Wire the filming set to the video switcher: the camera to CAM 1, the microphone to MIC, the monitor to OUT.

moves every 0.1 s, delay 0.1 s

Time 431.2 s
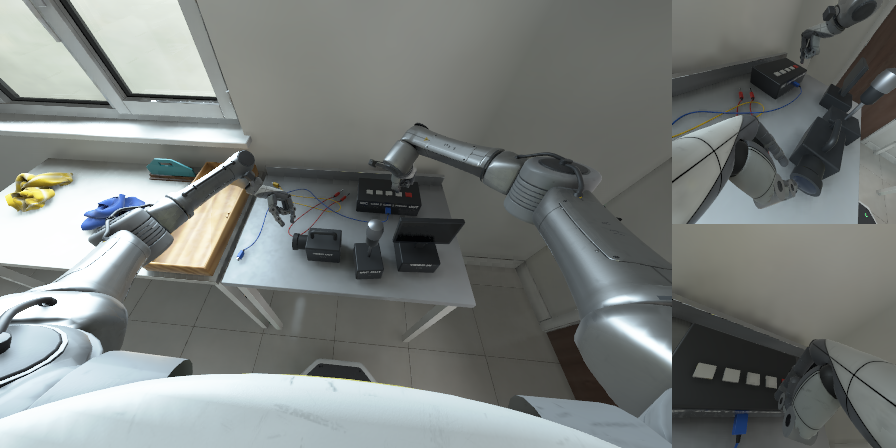C553 R559653405506600494555502584000t523548587i519551634m506547580r489544571e594572320 L454659372529565430425471441011t515469634i516430635m507453581r489457571e395598312 E505552

L476502492510517497500
L476502491510516496500
L477502491510516496500
L477502491509516496500
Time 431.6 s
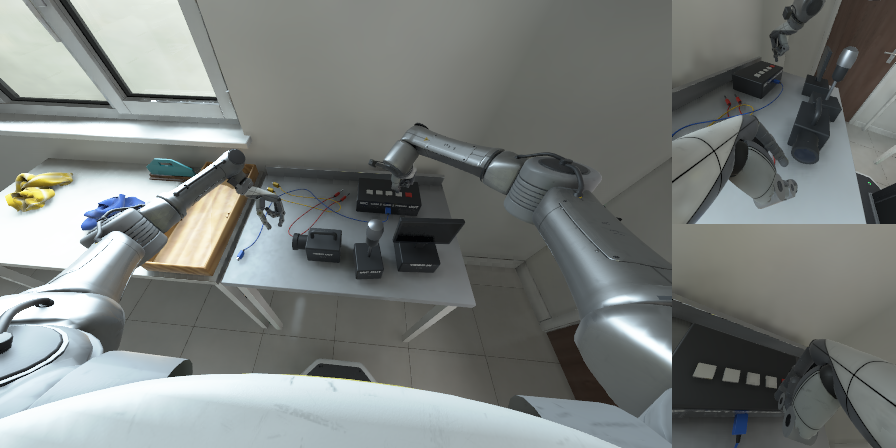C553 R559653405506600494555502584000t523548587i519551634m506547580r489544571e594572321 L445660370518573434413481455011t515469634i516430635m507453581r489457571e392597311 E505552

L477502491509516496500e500496504
L478503492509516495500e500495502
L478503492510516495500
L478503491510516495500
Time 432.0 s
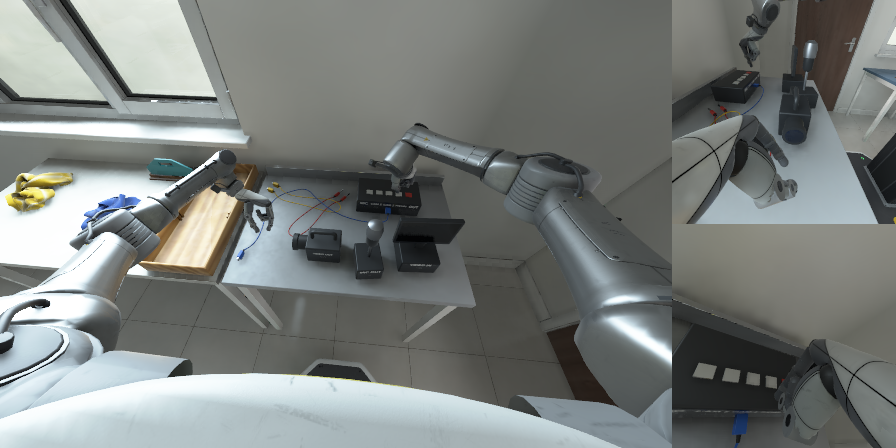C553 R559653405506600494555502584000t523548587i519551634m506547580r489544571e594572321 L433662367508582443403493477011t515469634i516430635m507453581r489457571e390596310 E505552

L478503491509516495500
L479503491509516495500
L480503492508515495500
L482503493507513496500
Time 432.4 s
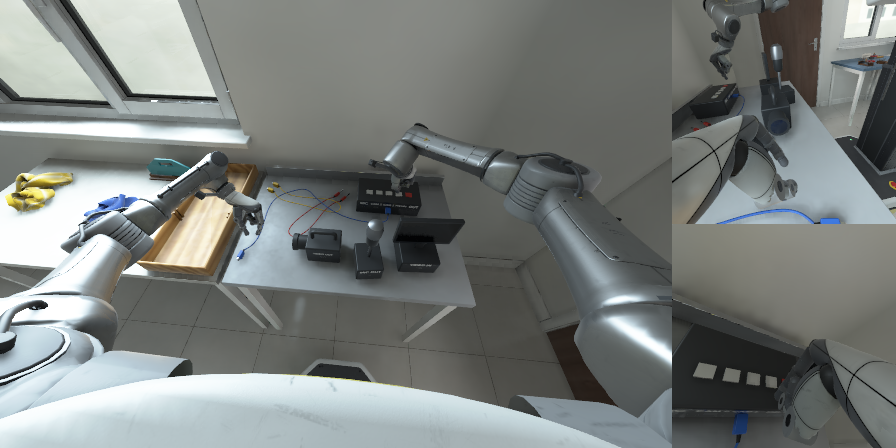C553 R559653405506600494555502584000t523548587i519551634m506547580r489544571e594572321 L424664364503589454400503499011t515469634i516430635m507453581r489457571e387596308 E505552

L485503493506511497500
L491501495504506498500
hold
L500498499500501500500
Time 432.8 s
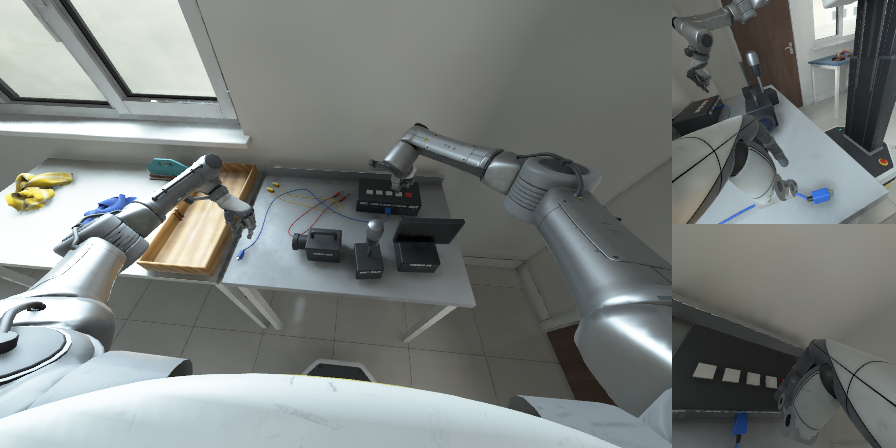C553 R559653405506600494555502584000t523548587i519551634m506547580r489544571e594572321 L417666362501592462401507515011t515469634i516430635m507453581r489457571e386596306 E505552

hold
hold
hold
L501499498
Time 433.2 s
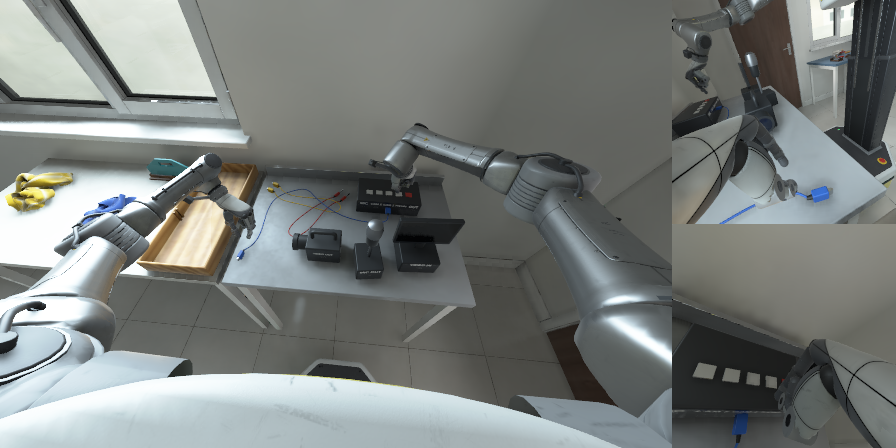C553 R559653405506600494555502584000t523548587i519551634m506547580r489544571e594572321 L417666362501592462402508516011t515469634i516430635m507453581r489457571e386596307 E505552

hold
L502499498
hold
L502499499
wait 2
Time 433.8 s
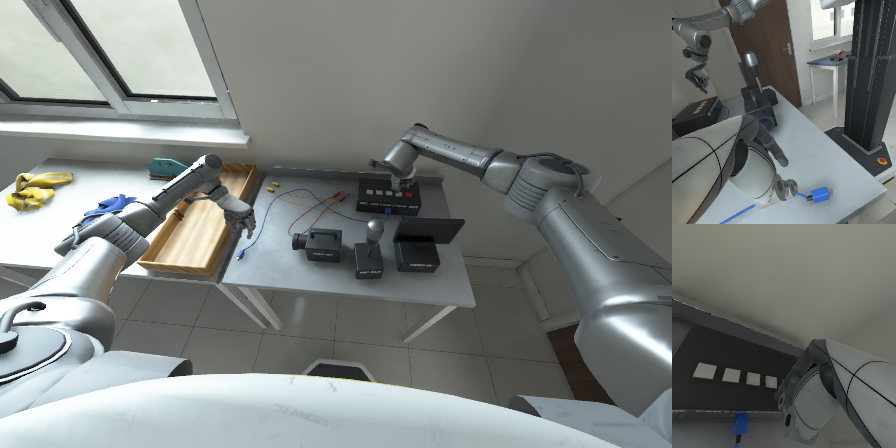C553 R559653405506600494555502584000t523548587i519551634m506547580r489544571e594572321 L417666362501592462401508515011t515469634i516430635m507453581r489457571e386596306 E505552

L497499497502502499500
L493500495504505498500
L491501495504506498500
L492501496503506498500
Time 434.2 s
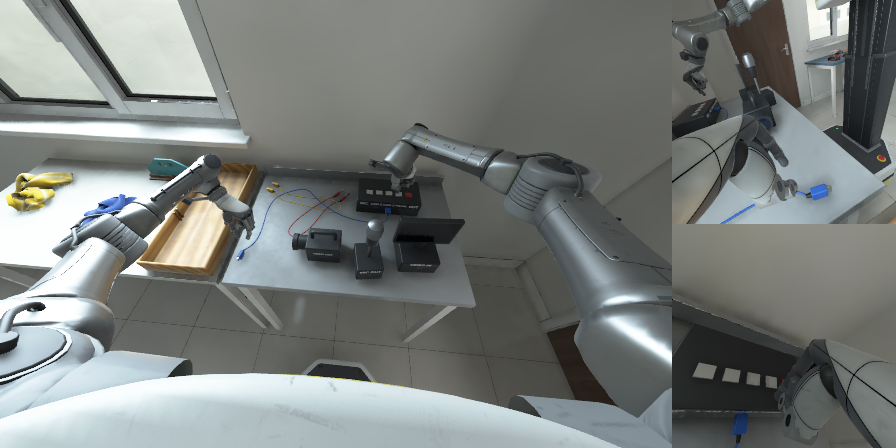C553 R559653405506600494555502584000t523548587i519551634m506547580r489544571e594572320 L416666362501593464402508519011t515469634i516430635m507453581r489457571e385596306 E505552

L494501497502505498500
L496500497502504499500
L498499497
hold
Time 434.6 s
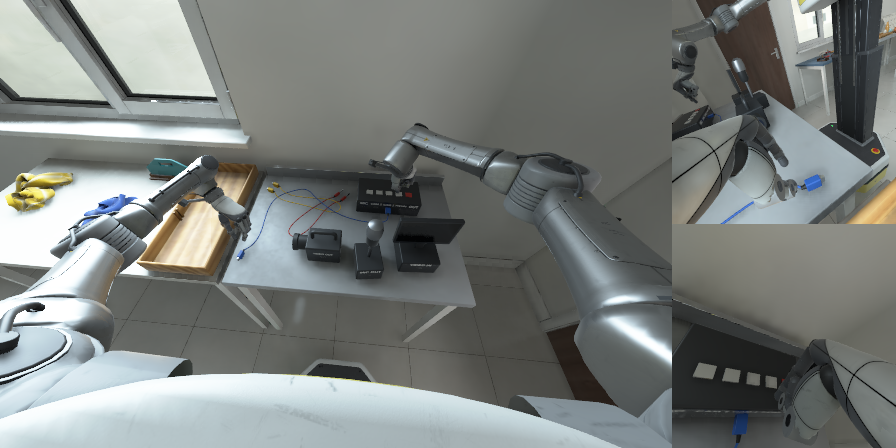C553 R559653405506600494555502584000t523548587i519551634m506547580r489544571e594572321 L413667361501594467404510526011t515469634i516430635m507453581r489457571e385596305 E505552

L501499498500500500500
hold
L501501497
L500511489
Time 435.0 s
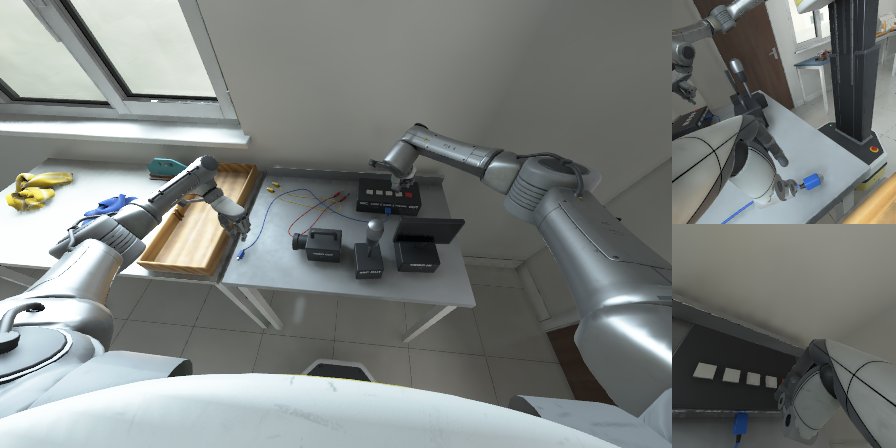C553 R559653405506600494555502584000t523548587i519551634m506547580r489544571e594572321 L413668361501595468404510527011t515469634i516430635m507453581r489457571e385596305 E505552

L499522481
L499527481
L499524487
L500518492
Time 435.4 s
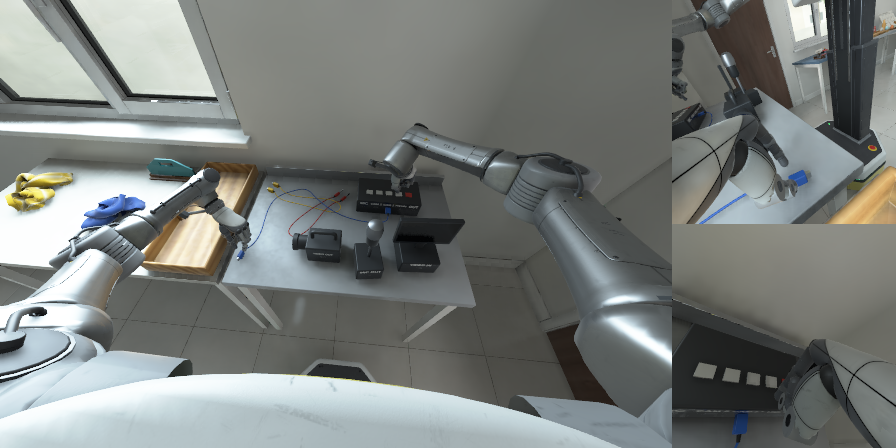C553 R559653405506600494555502584000t523548587i519551634m506547580r489544571e594572321 L412677355501595467404510527011t515469634i516430635m507453581r489457571e384600302 E505552

L501513495
hold
L501501498
hold
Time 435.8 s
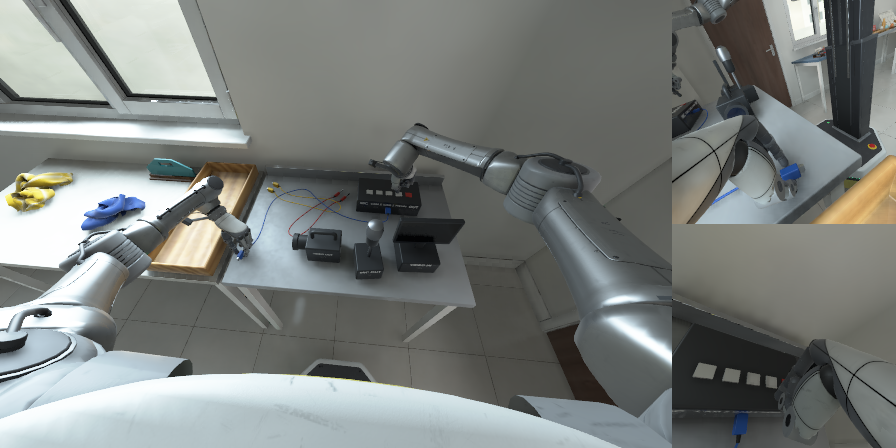C553 R559653405506600494555502584000t523548587i519551634m506547580r489544571e594572321 L412682354501595467404510527011t515469634i516430635m507453581r489457571e386603301 E505552

Lt500499500
Lt500496500i500503500
hold
Lt500496500i500503500
